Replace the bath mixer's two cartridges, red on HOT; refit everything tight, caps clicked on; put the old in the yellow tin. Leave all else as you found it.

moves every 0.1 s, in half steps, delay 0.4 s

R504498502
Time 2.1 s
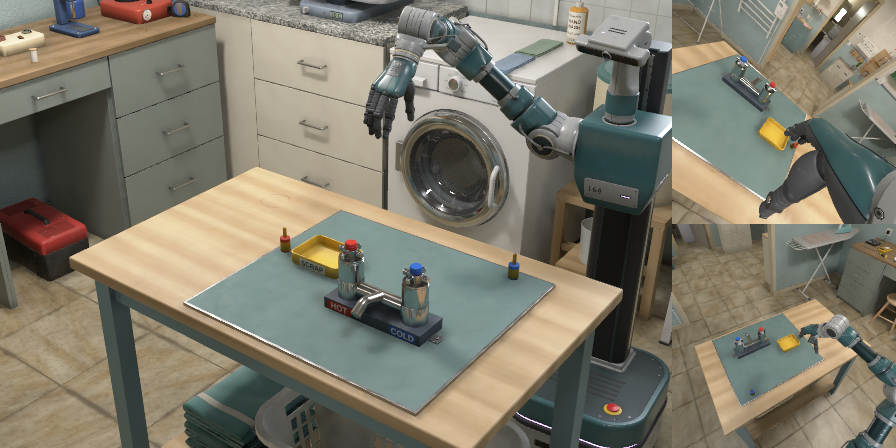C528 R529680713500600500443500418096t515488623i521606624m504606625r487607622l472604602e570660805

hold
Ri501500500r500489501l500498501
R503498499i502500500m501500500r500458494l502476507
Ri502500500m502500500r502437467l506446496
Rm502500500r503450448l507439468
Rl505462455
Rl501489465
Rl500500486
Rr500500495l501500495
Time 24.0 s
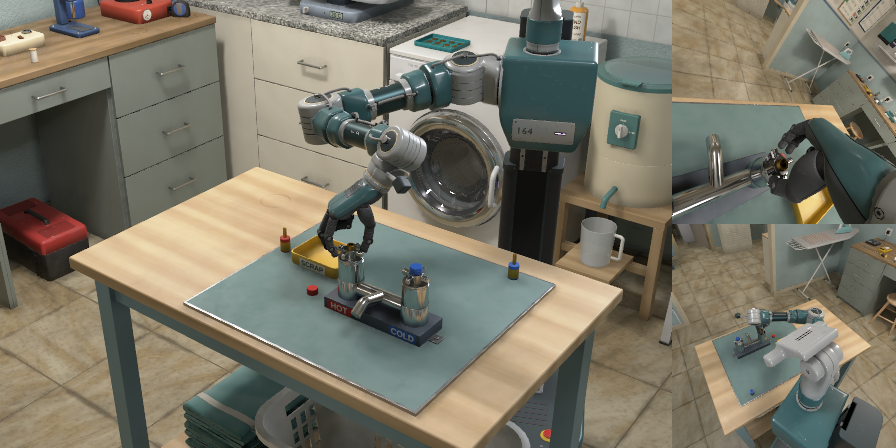C528 R502712633500600500401500487039t515521624i523575625m506575625r490540565l479539558e489673710

Ri500494500
Ri500495500m500495500
Rt500503500i500495500m500495500
Rt500499500i500497500m500495500
Rt500501500m500500499
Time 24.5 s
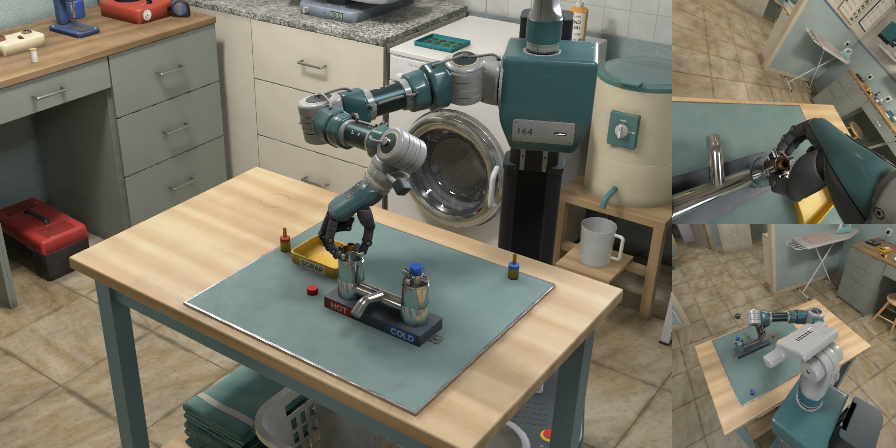C528 R502712633500600500401500487032t515523624i523570626m506570625r490540566l479539560e489673710

Rt500507499i500497499m500499499r500500498l500500498
Rt501512498i500496499m500498499r500500497
Rl501500497
Ri500494499m500495499r500500497
Rr500500497l501501497
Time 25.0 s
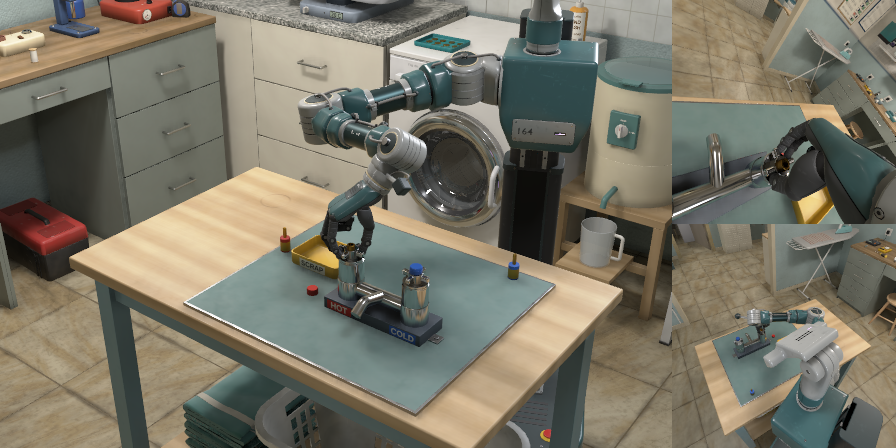C528 R502712633500600500401500487029t515523624i523567626m506567625r490540566l479539559e489673710

hold
Rt501510498r500500497l500500498
Rl500500498
Rr499500497l500500498
R504492502t501516496i499492498m499493498l500501498
R504480502t502517495i499491497m499492497r500501498
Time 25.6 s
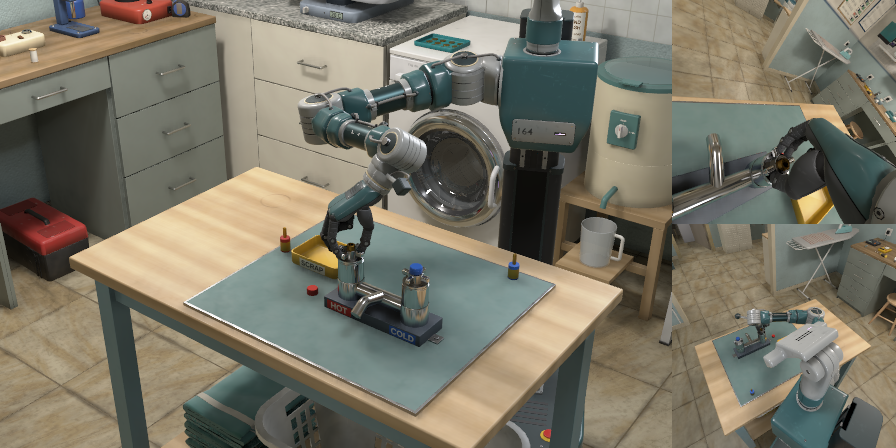C528 R502712633500600500401500487027t515525624i524567626m507567625r491540561l479540555e489673710

R502462501t502518495i499490497m499491497l500501499
R502446501r500501499l500501499e497468496
R504438502500502500500r499501499e499458493
R506440505500506500500e497450496
R515464516500510500500e499458497
R523494531502514501500r500502499e495466506
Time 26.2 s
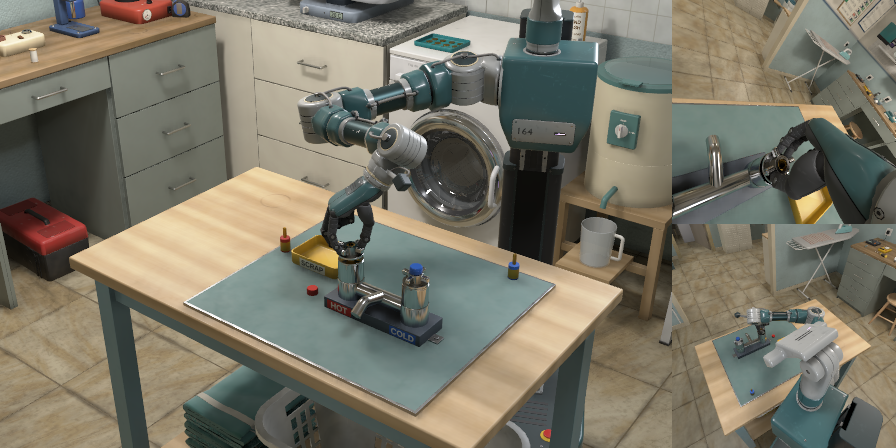C528 R502709633500600500401500487026t516525624i524567625m506567625r490541557l479541552e489672709

R534526549502516501500
R544548562500518500500
R548564567500518500500
R546570561500518500500
R538582546502518501500
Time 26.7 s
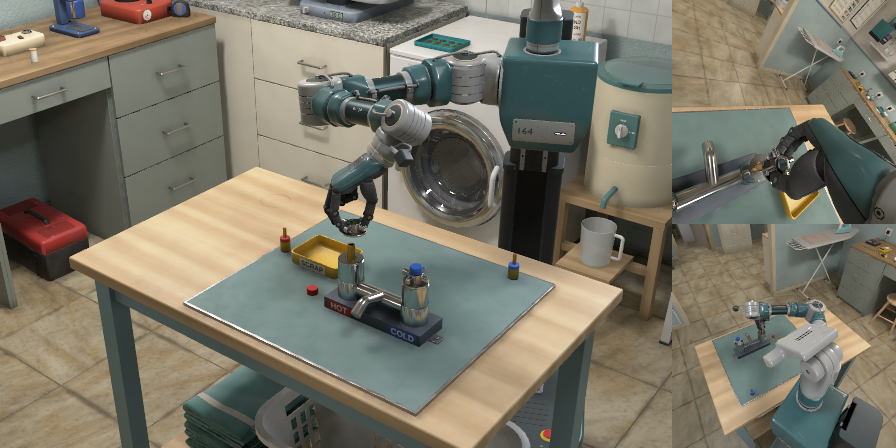C528 R505699635500600500400500493026t516525624i524566625m506566625r490542556l478542551e489662708

R522594528502520501500
R511598514500518500500e506482478
R504592506500516500500e510462469
R501570503500512500500e509476476
R503554504501508498500
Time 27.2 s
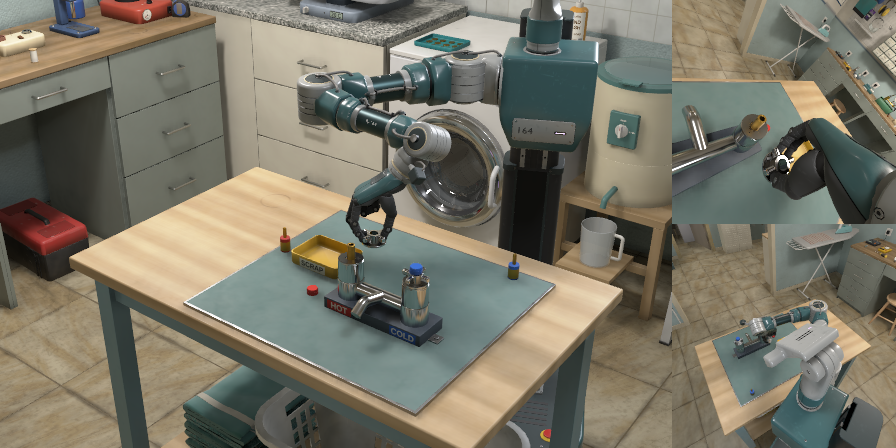C528 R515715650500600500400500508026t516525624i524566625m506566625r490543556l478542551e488664711

R502536501500504500500
R502524501m499492498
R504516502t501508498i499496499m500496499
R502508501t500499500i500501500m500500499
R502502501m500501500
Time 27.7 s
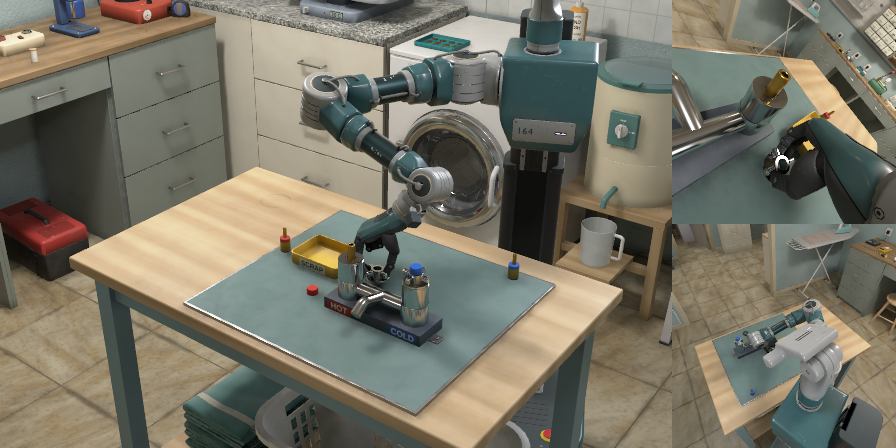C528 R516736651500600500402500520026t516525624i524566625m506566625r490543556l478542551e490662705

Rt500499500i500502500m500502500
Rt500498500i500502500m500502500
Rt500497500i500503500m500504500
Rt500492500i500509500m500509500r500500503l500499503
R502496501t500495500i500507500r500498506
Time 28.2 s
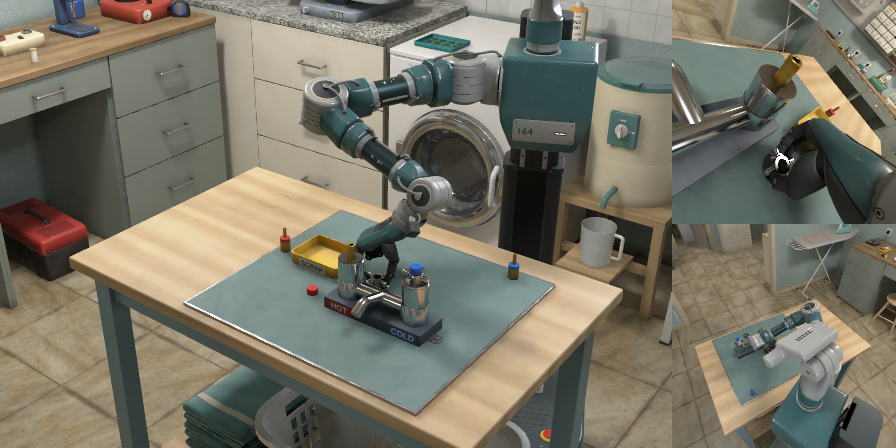C528 R516739651500600500402500521029t516523624i524568626m507567625r490543556l478542551e491664704

R502486501m500505500r500499504l501497504
R504470502r500498505l501499504
R504444502500494500500t500494500i500506500m500506500r500499504l501499504
R502422501500488500500t500492500i500508500m500508500r500498503
R493408490498482499500r500500502l500500502e489458528
R484408477498480499500r500500502
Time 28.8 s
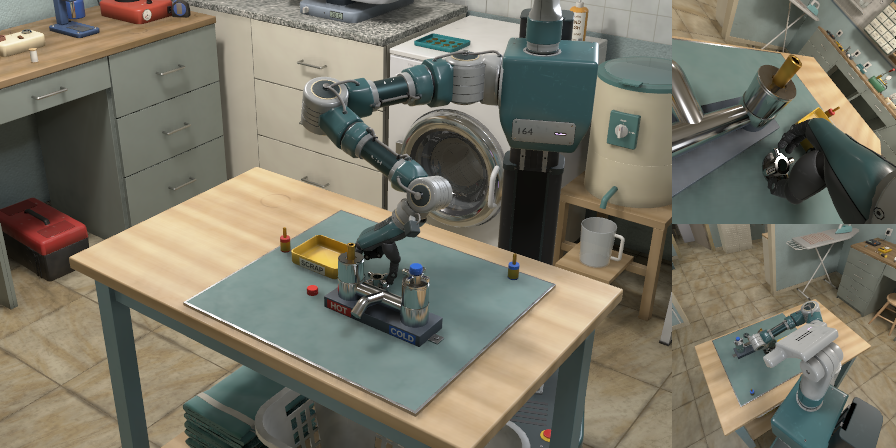C528 R516738651500600500402500521045t515517624i524577626m507577625r490542561l479539555e490664705

R473416454500478500500l500500501
R461430438502478501500
R455440431500478500500
R458454439500478500500
R472480456497482501500
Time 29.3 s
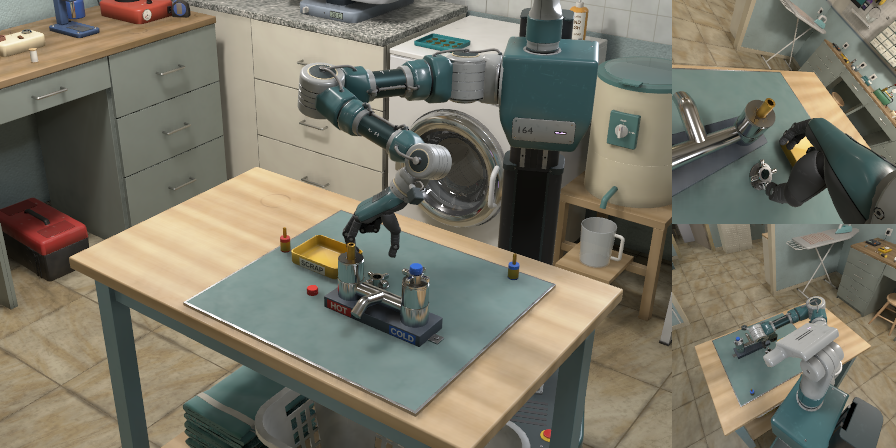C528 R513718648500600500400500508060t515509624i524585626m507585625r490540566l479539559e489655710

R483508475497486501500
R494538489500490500500e500506500
R497552496500492500500t500502500i500498500m500497500
R502548501t500505500m500498500r500500499
R503534504t500502500r500499500
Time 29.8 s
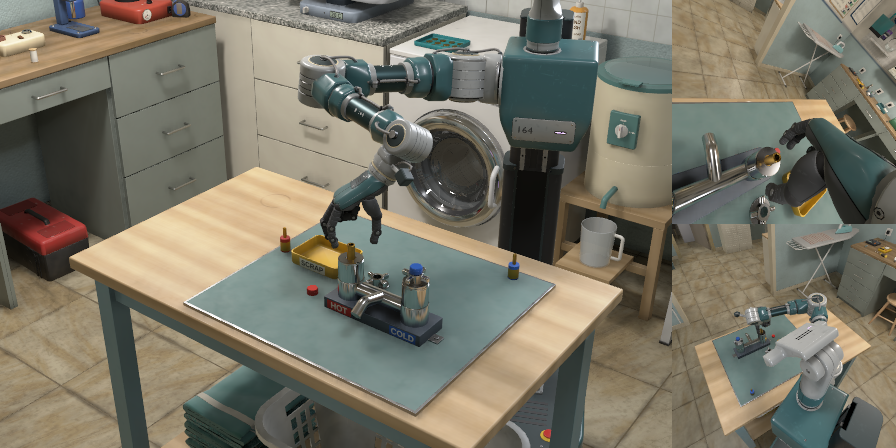C528 R504708634500600500400500491061t515509624i524585626m507585625r490540566l479539560e489652709

Rt500504500i500499500m500498500r500500499
R504506502t499499500m500499500r500500501
hold
Rt500504500i500495500m500495500
hold
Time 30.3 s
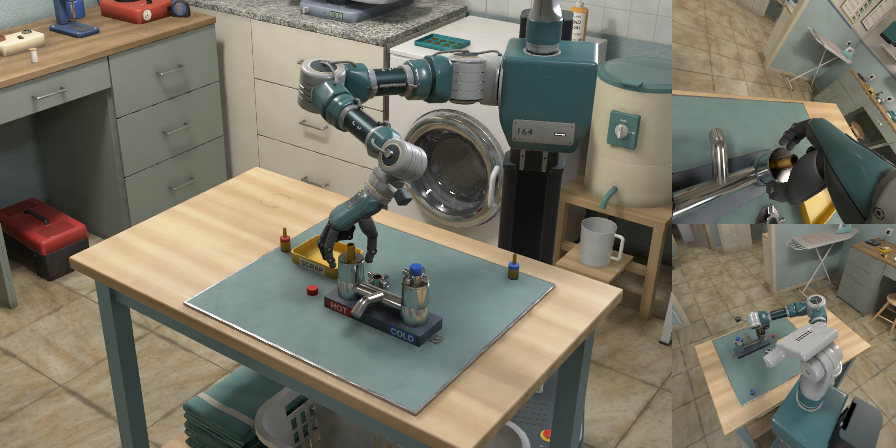C528 R503718633500600500401500486056t516512624i524583626m507583625r490540566l479539560e489655708

Ri500495500m500495500
Rt500504500i500495500m500495500r500500499
Rt500499500i500495500m499500500
Ri500498500
Rt500505499m500498499
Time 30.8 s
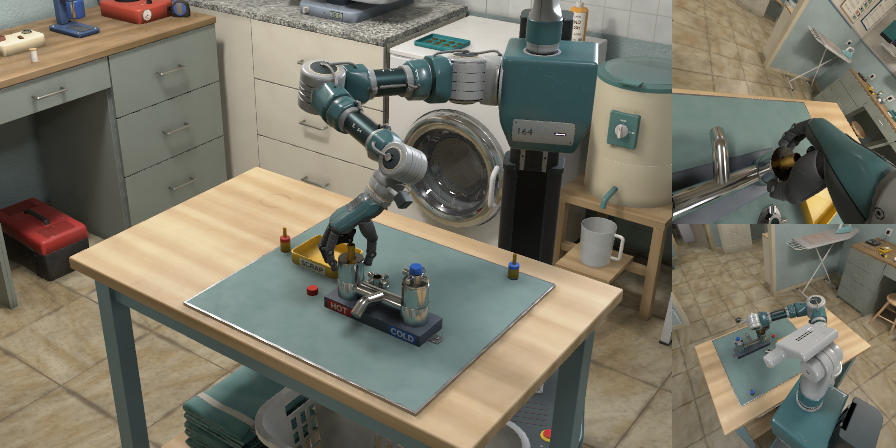C528 R503719633500600500401500486049t515515624i524579626m507578625r490540567l479539560e489655708

Rt500511499i500497499m500495499r500500497l500501498
Rt501512499i499496499m500494499l501500497
Ri499495499m500494499r500500497l501501497
Ri499494499r500500497l501501498
Rr500500497l501500498
Rr500500497l500500498
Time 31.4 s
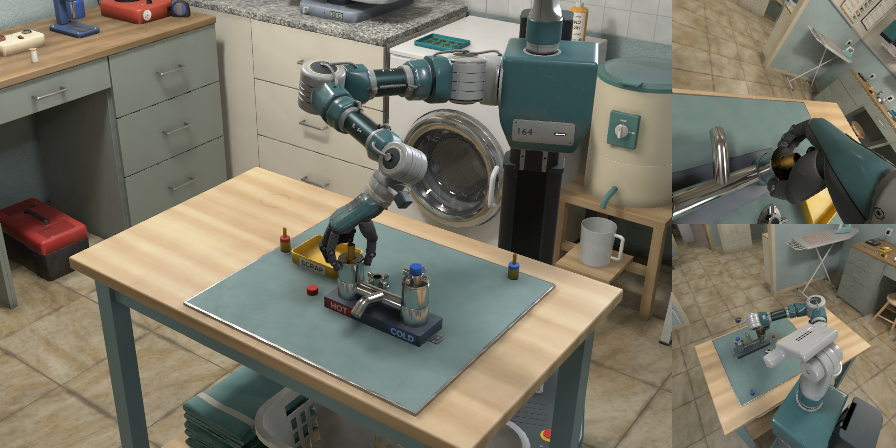C528 R503719633500600500401500486046t515516624i524576626m506577625r490540565l478539559e489655708

hold
Rr500501497l500500498
R502496501t500512498m500493498l500501498
R502484501t500513498i500494499l500501498
R502468501r499501498l500501498
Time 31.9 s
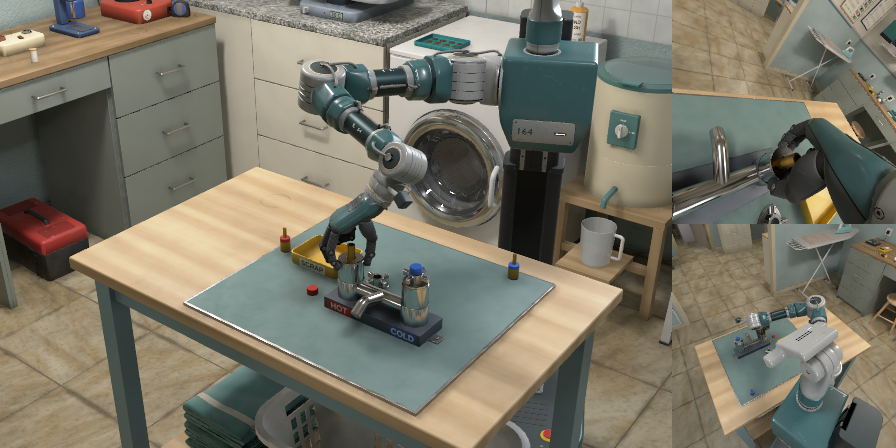C528 R503719633500600500401500486045t515516624i523575625m506576625r490540560l479540554e489655708

R504448502
R504430502t501513498r500501499l500501499
R504420502r500502499
R503420504e502470505
R502428501500508500500
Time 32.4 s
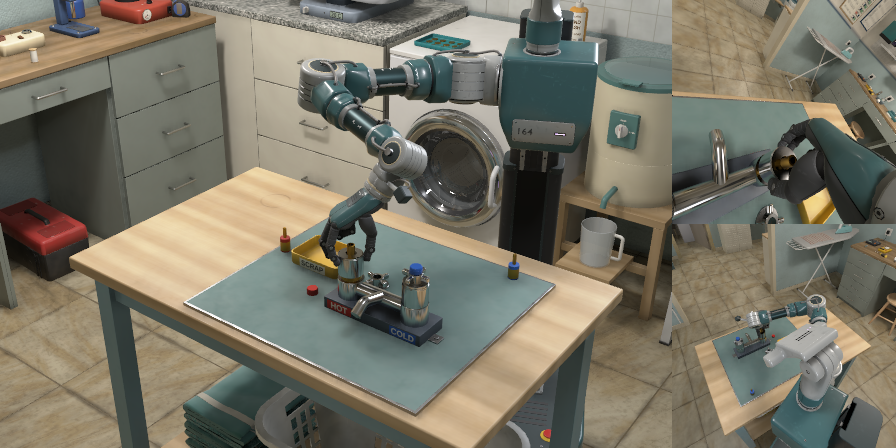C528 R503713633500600500401500486044t515516624i524575625m506576625r490541556l478541551e489654709

R499440497500514500500
R493468490500520500500
R485494480500522500500
R470526464502528501500
R457550449499534502500
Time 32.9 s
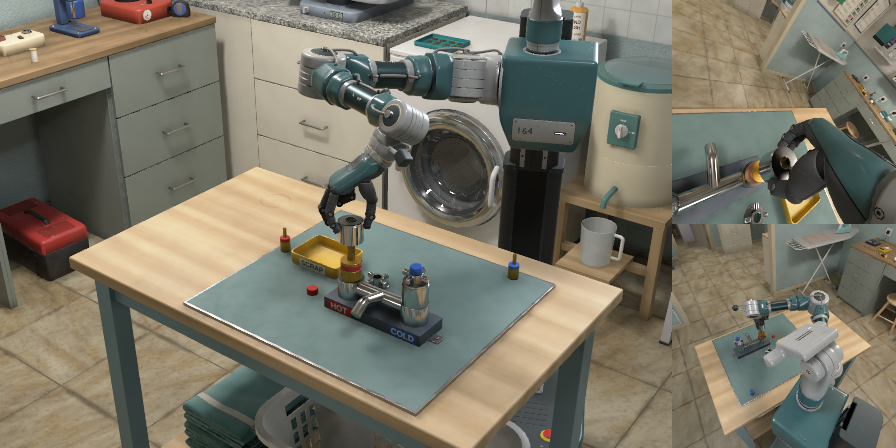C528 R503696632500600500400500491044t515516624i524575625m506576625r490543556l478542551e490647709

R450568441499538502500
R451574444499538502500e533530434
R464584459500538500500e534534436
R479594475499538502500e532544445
R493598490499538502500e528550458
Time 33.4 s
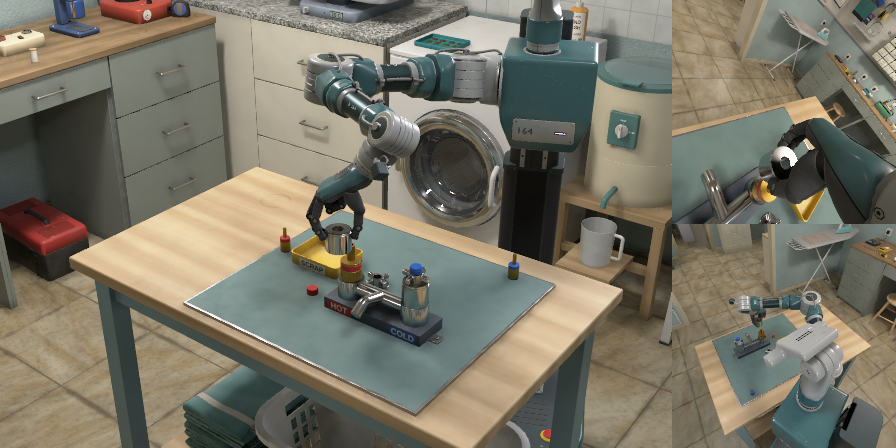C528 R495701624500600500401500513044t515516624i524575625m506576625r490543556l478542551e493648701

R498594499499534502500e526550463
R501574503500526500500
R504552502500516500500
R504532502
R504524502t501510499i499495500m500495499
